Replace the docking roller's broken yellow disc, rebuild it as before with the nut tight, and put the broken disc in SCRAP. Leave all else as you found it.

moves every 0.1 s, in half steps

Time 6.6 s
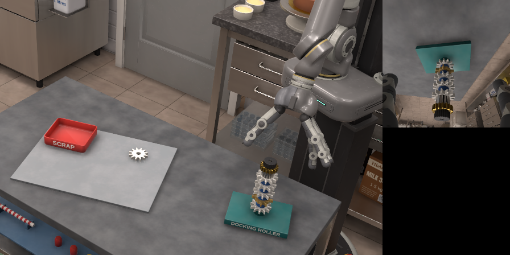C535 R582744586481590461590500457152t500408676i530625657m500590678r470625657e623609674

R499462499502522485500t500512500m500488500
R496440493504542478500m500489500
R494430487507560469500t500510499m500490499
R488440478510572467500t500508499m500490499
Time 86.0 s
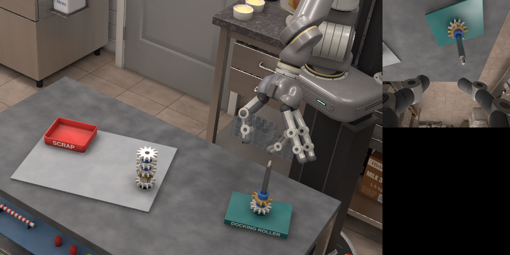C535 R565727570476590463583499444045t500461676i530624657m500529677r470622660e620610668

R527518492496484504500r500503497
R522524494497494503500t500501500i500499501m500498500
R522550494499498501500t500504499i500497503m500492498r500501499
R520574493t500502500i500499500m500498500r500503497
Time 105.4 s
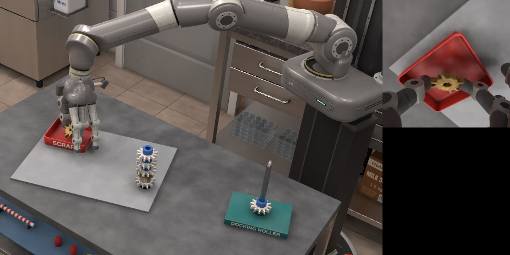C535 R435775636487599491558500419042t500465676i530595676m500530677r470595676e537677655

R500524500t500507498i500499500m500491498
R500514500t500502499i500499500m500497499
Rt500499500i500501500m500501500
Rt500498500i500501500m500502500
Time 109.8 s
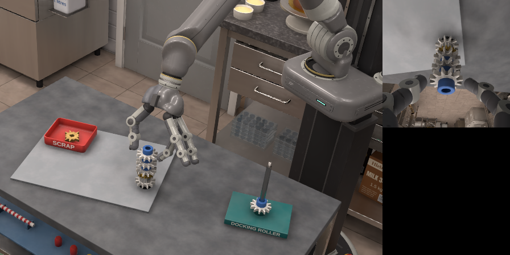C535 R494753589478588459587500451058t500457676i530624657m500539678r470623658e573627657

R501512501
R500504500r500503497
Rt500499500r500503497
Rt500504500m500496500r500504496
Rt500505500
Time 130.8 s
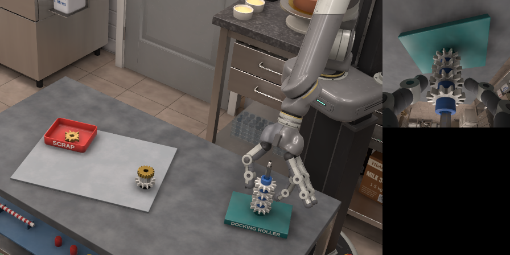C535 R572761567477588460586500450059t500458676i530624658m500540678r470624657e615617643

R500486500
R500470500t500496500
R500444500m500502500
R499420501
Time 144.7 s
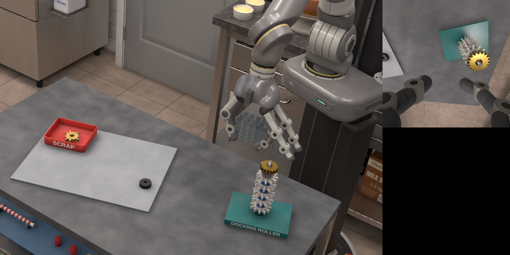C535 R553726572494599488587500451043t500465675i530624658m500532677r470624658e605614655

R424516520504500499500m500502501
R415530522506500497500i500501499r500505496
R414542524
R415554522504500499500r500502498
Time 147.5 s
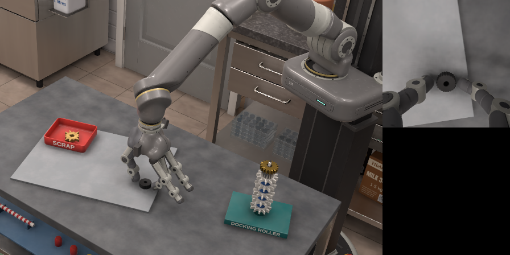C535 R493779588500600500587500452039t500467676i530620661m500530678r470623658e559653636

Ri500503497r500502498
Rt500504500i500505496m500496500
Rt500505500
Rm500496500
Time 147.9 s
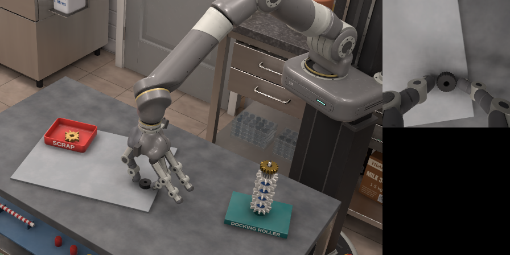C535 R493779588500600500587500452034t500470676i530622659m500527678r470622659e559653636

Rt500505500m500496500
Rt500505500m500496500
Rt500505500m500496500
Rt500502499i500501499m500497499r500502498
Rt500505498i500499501m500492497r500500499
Rt500509497i500495504m500486495r500496503
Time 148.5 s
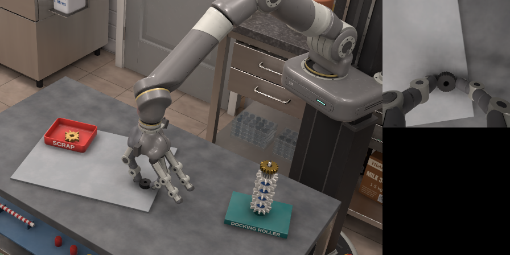C535 R493779588500600500587500452029t500473676i530623659m500525678r470621660e559653636

Ri500491507r500493505
Rt500510497i500492507m500486496r500494505
Ri500492506r500496503
Ri500492505r500498501
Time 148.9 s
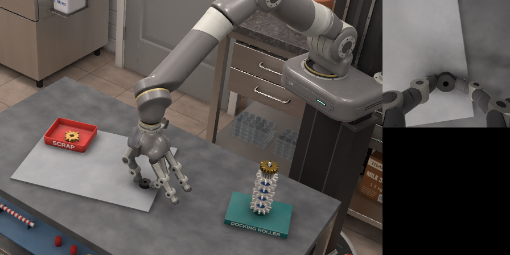C535 R493779588500600500587500452027t500473676i530614666m500524677r470611669e559653635

Ri500495503
Rr500498501
R501498499i500504498r500495503
R501488499
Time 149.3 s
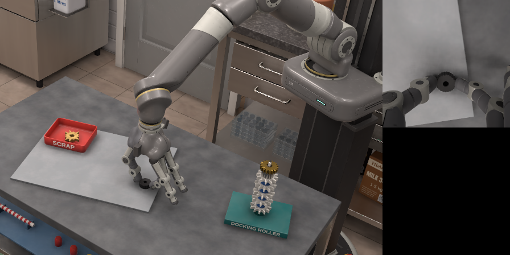C535 R493779588500600500587500452027t500473676i530604673m500524678r470607671e559653635

R504472499r500495503
R517450495500494500500
R534432491500486500500i500499500r500497501
R556426485500476500500
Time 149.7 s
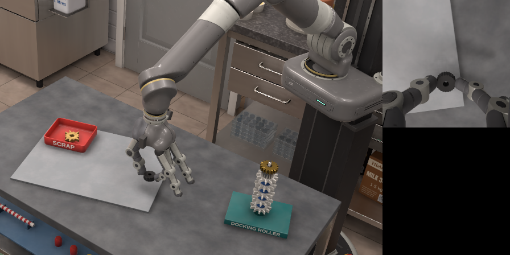C535 R497769587499600500590500456027t500473676i530607671m500524678r470602674e563646638

R570430480501472499500i500497501r500498501
R576432477501470499500i500495503r500496502
R576432477501470499500i500494503
R578432479501470499500i500494503
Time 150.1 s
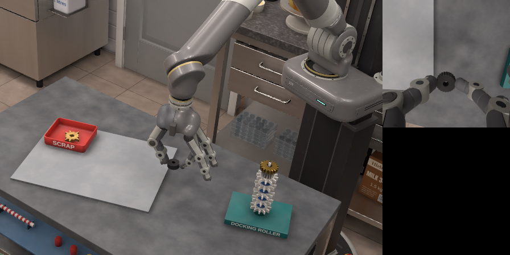C535 R513754582499600500597501477027t500473676i530602673m500524678r470598675e575633642

R576432480501470499500
R578432479501470499500i500496502r500498500
R576432477500470497500
R579438477500470497500
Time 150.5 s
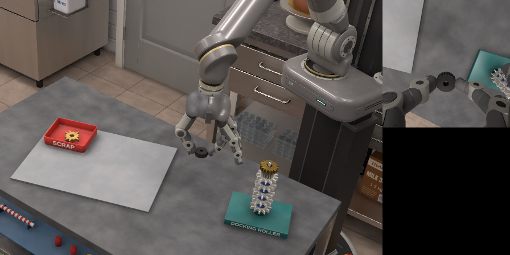C535 R530739578499600500600501500027t500473676i530597676m500524678r470595676e586624646

R578446479501472499500
R568460480501474499500
R561474481501476499500
R565484479500474500500
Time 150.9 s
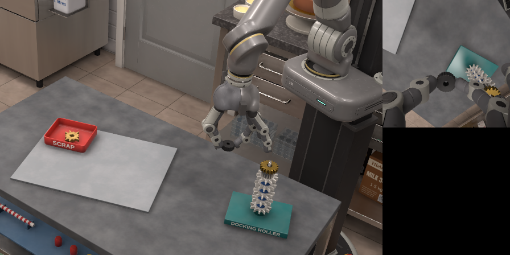C535 R546730573500600500598500521027t500473676i530596676m500524678r470595676e594620650

R578488479500468500500
R588492478501466499500
R586498476501466499500
R568502480500472497500
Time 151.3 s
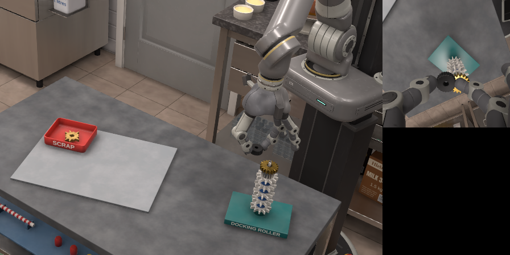C535 R564728568499600500590500545027t500473676i530596676m500524678r470595676e600617650

R549504486499478499500
R529512493
R514518495500496500500
hold
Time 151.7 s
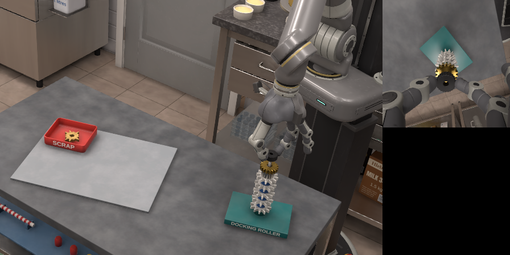C535 R571731566499600500584500554027t500473676i530596676m500524678r470595676e601617650

R500504500
hold
hold
R500500500
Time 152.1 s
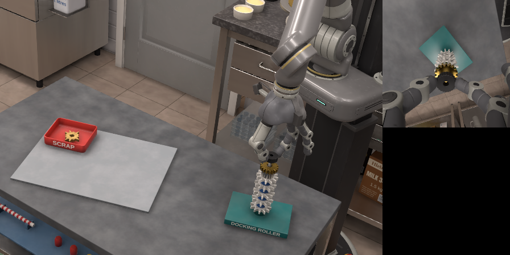C535 R571731566500600500584500554027t500473676i530596676m500524678r470595676e601617649

R500504500
R501508501
R501510501e505502493
R500510500
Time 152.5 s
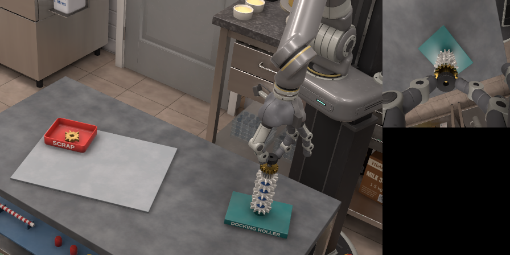C535 R571733566500600500584500554027t500473676i530596676m500524678r470595676e601618649

R501510499
R500510500
R500508500
hold
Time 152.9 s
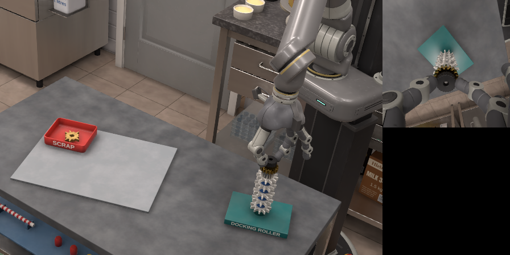C535 R571735566500600500584500554027t500474676i530596676m500524678r470595676e601618648

hold
R501502499500544500500
R501502499500588500500
R501502499500602500500
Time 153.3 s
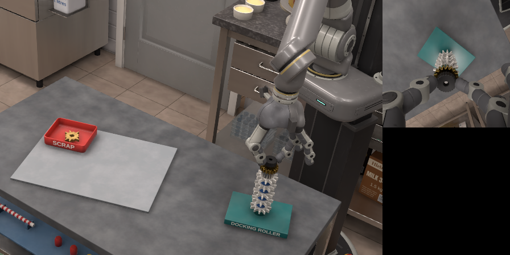C535 R571735566500600500597500524027t500474676i530596676m500524678r470595676e602618647

R501502499499604499500
R500502500499604499500
R500502500500604500500
R501502499500604500500
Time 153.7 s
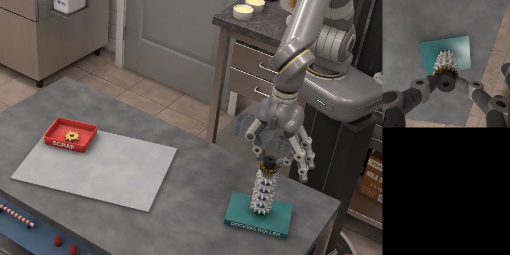C535 R572735566500600500585500448027t500474676i530596676m500524678r470595676e605618646

R500502500500604500500
R500502500500604500500
R500502500500604500500
R500502500500604500500
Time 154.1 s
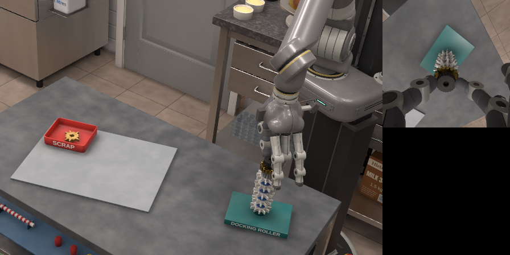C535 R572735566500600500523500403027t500474676i530596676m500524678r470595676e608618645

R500502500500604500500
R500502500499604499500
R500502500499604499500
R500502500500602500500e520502490
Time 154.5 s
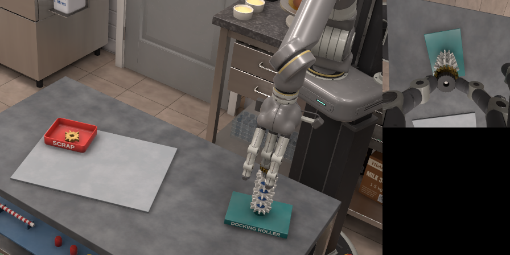C535 R572735566500600500447500415027t500474676i530596676m500524678r470595676e610618643

R501504501500602500500
R501502501500604500500
R501502501500604500500
R501504501500604500500
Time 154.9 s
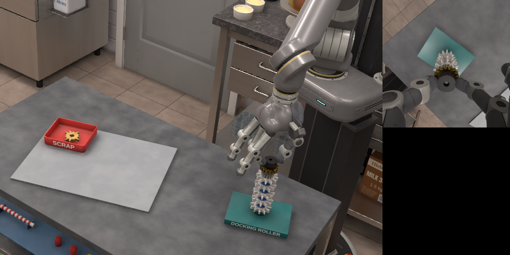C535 R572735566500600500403500478027t500474675i530596676m500524678r470595676e614618642

R501502501500604500500
R501502501500604500500
R501504501500602500500
R501504501500602500500
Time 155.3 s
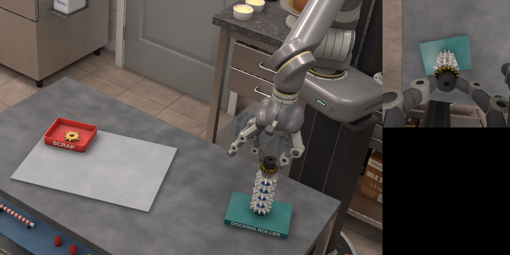C535 R571735566500600500416500554027t500474675i530596676m500524678r470595676e617618640

R501502501500604500500
R501502501500604500500
R501504501500604500500e525506483
R501504501500606500500
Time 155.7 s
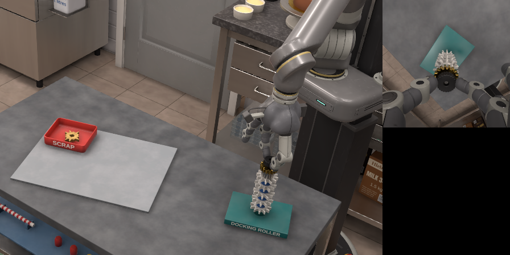C535 R571735566500600500479500598027t500474675i530596676m500524678r470595676e622619637

R501502501500608500500
R501502501500610500500
R503504500500608500500
R503504500500606500500
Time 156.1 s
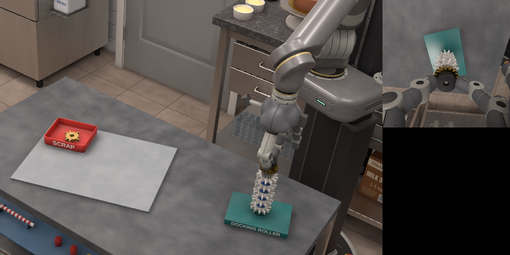C535 R571735566500600500558500581027t500474676i530596676m500524678r470595676e627621634

R503504500500586500500e544520471
R501504501501562499500e566534454
R503504500500548500500e581550443
R503504500500544500500e585562439
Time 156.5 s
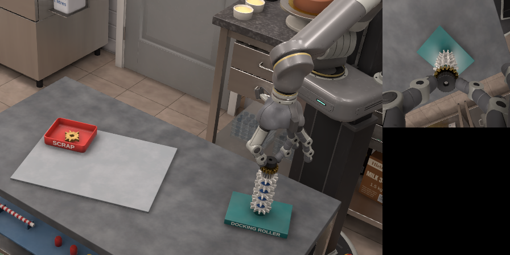C535 R571735566500600500591500540027t500474676i530596676m500524678r470595676e640627626

R503504500500540500500t500508498i500499500m500489497r500499501e577570439
R501504499500526500500t500503499m500496499r500499500e549550459
Rt500499500i500501500m500501500r500500499
Rt500498500i500501500m500502500r500501500
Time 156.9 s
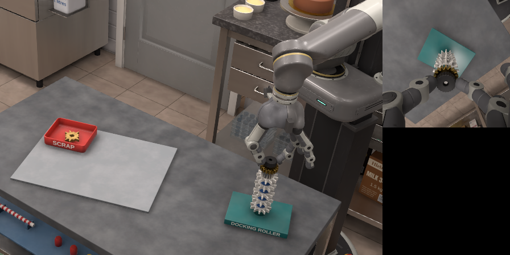C535 R572735566500600500598500521029t500472676i530596676m500525678r470594676e651637617

Rt500497500m500503500r500501500
Rt500497500m500504500
Rm500503500
hold
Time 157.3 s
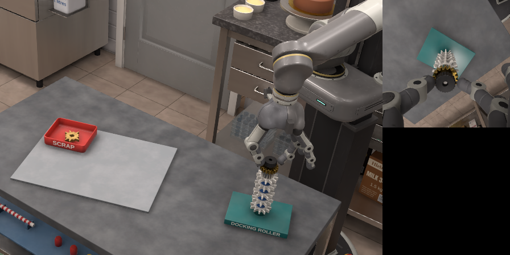C535 R572736566500600500598500522036t500469676i530596676m500529678r470595676e651637617

R499498501500494500500t500499500i500512493m500501500r500512494
R500498500500458500500i500520488r500520489
R500498500500416500500t500499500i500520487m500501500r500520488
R499498501500396500500i500515489r500516489
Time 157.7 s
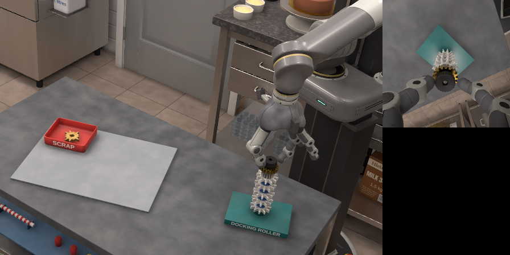C535 R572735566500600500585500552038t500468676i530614666m500529678r470613666e647633621

R499498501500394500500i500510492r500510492
R500498500500394500500r500507494
R501498499500392500500i500504497
R500498500500392500500r500505496
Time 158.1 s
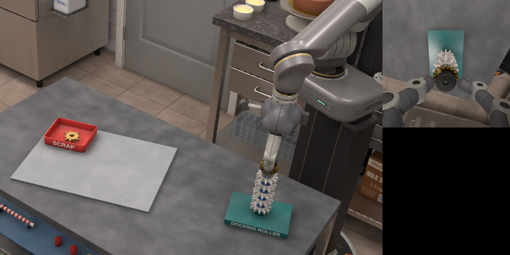C535 R572735566500600500519500598039t500468676i530624658m500530678r470621660e637625628

R500498500500394500500
R500498500500394500500r500502498
R500500500499394499500i500501499
R499500501499392499500
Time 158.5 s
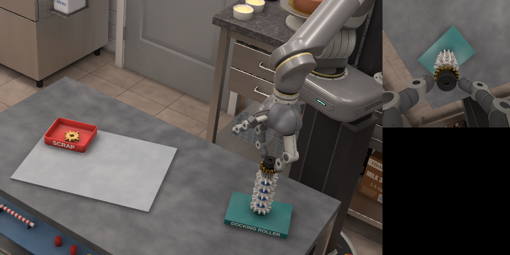C535 R572735566500600500441500581039t500468676i530623658m500530678r470624657e629621633

R499500501500392500500
R500498500500394500500i500502498
R501500499500394500500
R500500500500394500500
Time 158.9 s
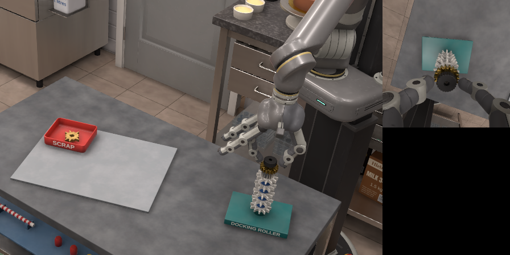C535 R572735566500600500401500511039t500468676i530623659m500530678r470624657e623619637

R500500503500396500500
R500498500500398500500e485498508
R500498500500398500500
R500500500501398499500
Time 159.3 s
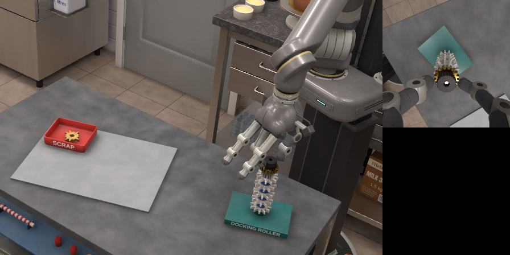C535 R572735566499600500423499436039t500468676i530623659m500530678r470624657e619618639

R499500501501398499500
R499500501500400500500
R500500500500398500500
R500500500500398500500
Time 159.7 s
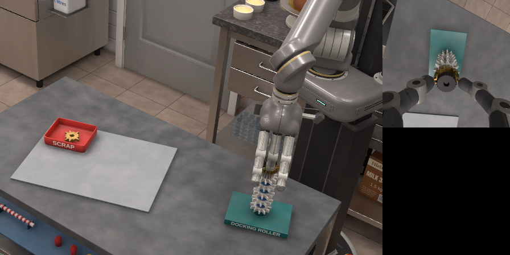C535 R572735566500600500491500400039t500468676i530623659m500530678r470624657e615618641

R500500500500398500500
R500500500500398500500
R500500500500398500500e491500505
R499500501500398500500
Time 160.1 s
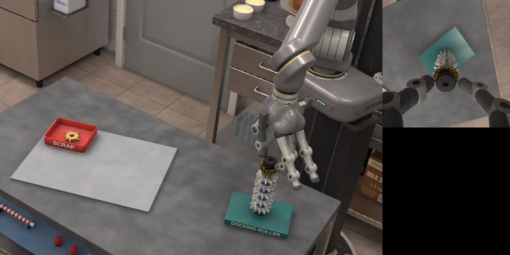C535 R571735566500600500564500423039t500468676i530623659m500530678r470624657e612618643

R501500501500398500500
R500498500500398500500
R500500500500398500500
R500500500500400500500
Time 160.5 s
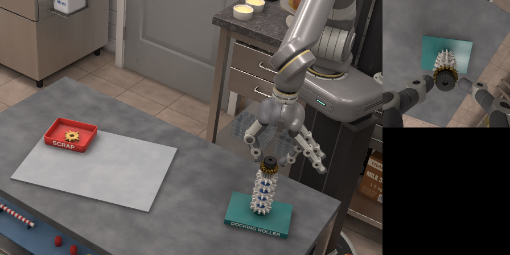C535 R572735566500600500600500491039t500468676i530623659m500530678r470624657e608618645

R499500501501398501500
R500500500500406500500
R500500500500442500500
R500500500500480500500
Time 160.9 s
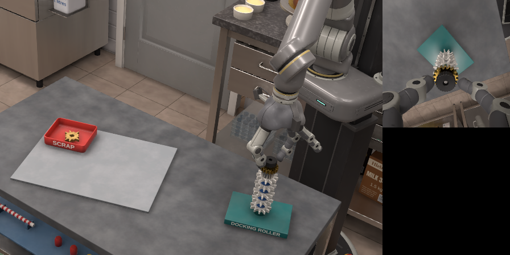C535 R572735566500600500585500553039t500468676i530623659m500530678r470624657e606618646

R500500500
hold
Rt500504500i500502498m500496500
Rt500505500
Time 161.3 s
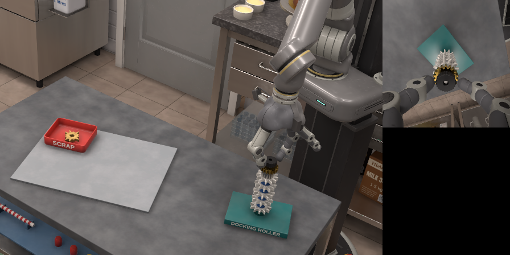C535 R572735566500600500584500554035t500470676i530622659m500528678r470624657e606618646

Rt500505500m500496500
Rt500505500m500496500
Rt500499500m500496500
Rt500502499m500497499
Rt500506498i500500499m500492497r500496503
Rt500511497i500496503m500487496r500493506
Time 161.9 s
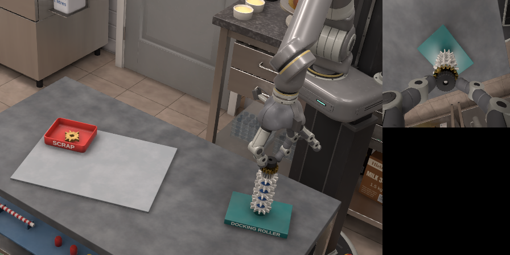C535 R572735566500600500584500554030t500472676i530621660m500525678r470623658e606618646

R500500500500508500500t500511497i500493506m500487496r500492506
R500500500500544500500i500494505m500486496r500492506
R500500500500582500500i500495503r500492506e516498491
R501500501500600500500i500496503r500492505
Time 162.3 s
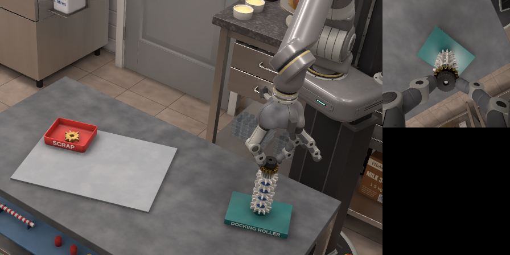C535 R571735566500600500597500524028t500473676i530611668m500524678r470613666e607618645

R501500501500602500500i500498501r500492505
R501500501500602500500r500492505
R501500501500602500500t500510497r500492505
R501500501500604500500i500496502r500492505
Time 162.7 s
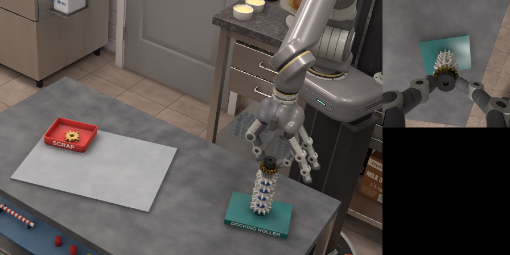C535 R571735566500600500585500448028t500473676i530608670m500524678r470604672e610617643

R501500501500604500500i500494503r500493504
R501500501500602500500i500494503
R501500501500602500500i500494503e519502491
R501500501500602500500i500494503
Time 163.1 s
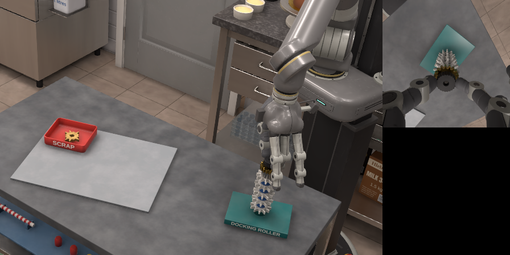C535 R571735566500600500523500403028t500473676i530602673m500525678r470597676e613618642

R503500500500602500500
R501500501499602499500i500495502m500486495
R501500501499604499500
R503500500500604500500
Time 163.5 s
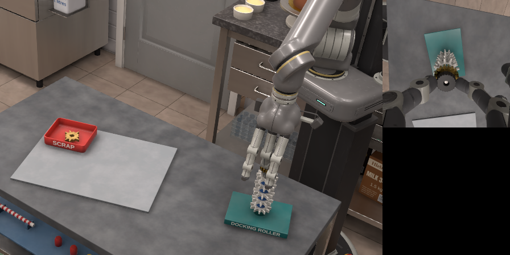C535 R571735566500600500447500415028t500473676i530595676m500525678r470597676e617618640

R503500500500602500500e523504487
R501500499500602500500
R501500499500602500500
R500500500500602500500
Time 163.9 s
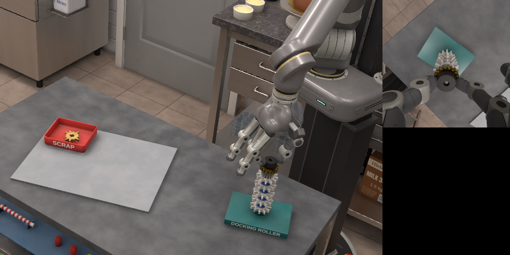C535 R571735566500600500402500478028t500474676i530595676m500525678r470597676e621619638

R500500500500604500500
R501500499500606500500
R500500500500608500500
R500500500500608500500e532510482
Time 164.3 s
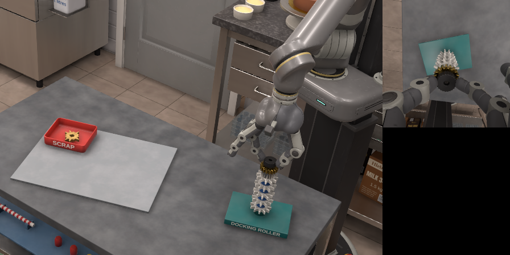C535 R572735566500600500417500556028t500474676i530595676m500525678r470597676e626620635

R500500500500608500500
R500500500500608500500
R500500500500608500500
R500500500501608501500
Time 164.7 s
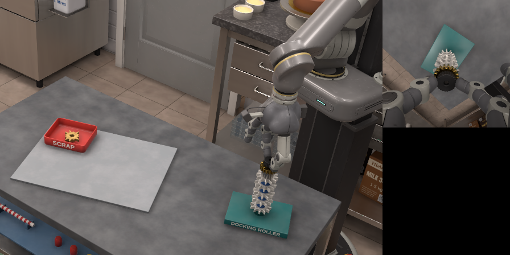C535 R572735566500600500486500599028t500473676i530595676m500525678r470597676e633623630

R501500501501606501500
R500500500500606500500
R501500501500608500500
R501500501500608500500e551538465
